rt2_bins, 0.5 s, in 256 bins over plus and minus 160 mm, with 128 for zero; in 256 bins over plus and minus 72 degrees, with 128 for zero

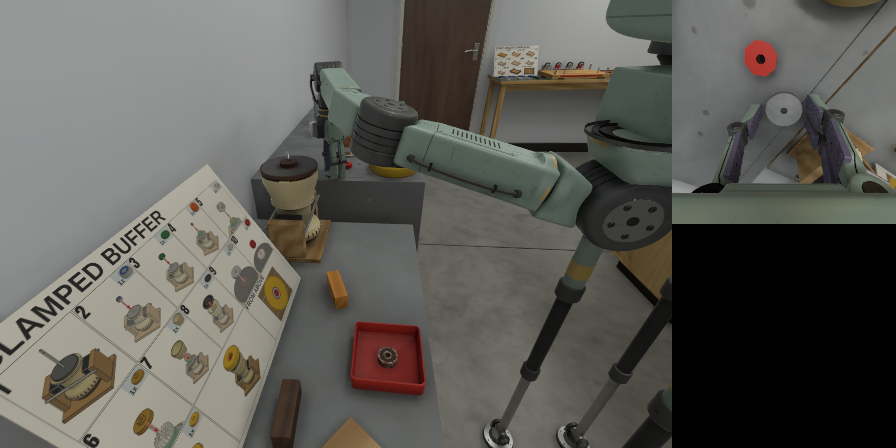R 667 -439 118, 0 0 -100, -48 88 0, 55. Camera 620 438 470, 4 -85 -52, -100 -3 -4

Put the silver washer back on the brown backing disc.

0 128 128 128 128 128 128 181
